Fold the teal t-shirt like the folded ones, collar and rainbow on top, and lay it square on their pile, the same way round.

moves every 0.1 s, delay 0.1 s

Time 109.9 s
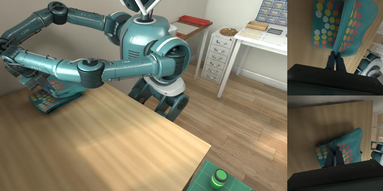C540 R363625431520595524561469573007e393559479 L392626407520595524561469573006e454578375

R491512489497500503500e497515495 L492512489497500503500
R492511490497500503500e497514496 L492511490497500503500
R492511491497500502500e499511495 L492511490497500502500
R493509491498500502500e502506493 L493510492497500502500
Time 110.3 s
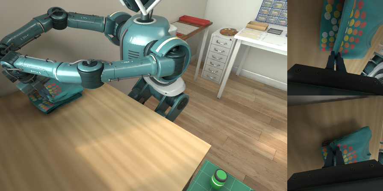C540 R360630427517596520562474574007e393565476 L389631403517596520562474574006e453580376

R494509493498500502500 L494509492498500502500
R496505496
R498502499
L500500500
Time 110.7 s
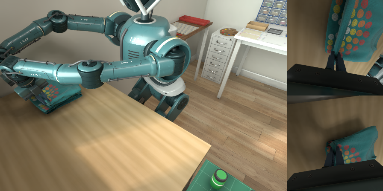C540 R357633424515597518562477575007e393567474 L386635400515597518562477575006e453582378

hold
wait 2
R498501499 L499501499
R497503498499500501507 L498503498499500500508
R497504497 L498504497
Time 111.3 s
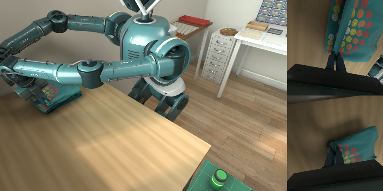C540 R357633424515597518563477575007e393567474 L386635400515597518562477575006e452582379

R497502497499500501519 L498503497499500501514
R498501496 L497501496499500501500
R497500496499500501515 L497500496499500501515
R497500496498500501500 L496499496498500502500
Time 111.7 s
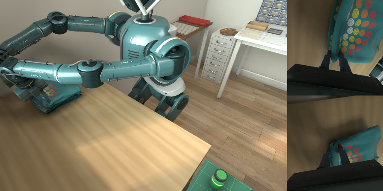C540 R356635423514598517563478575026e393568472 L385636399514598517562478575026e452582380

R496499495497500502511 L496499496497500502511
R496498495497500502500 L496498495497500502500
R495497495497500503504 L495497496497500502504
R495495494497500503500 L494495494497500503500
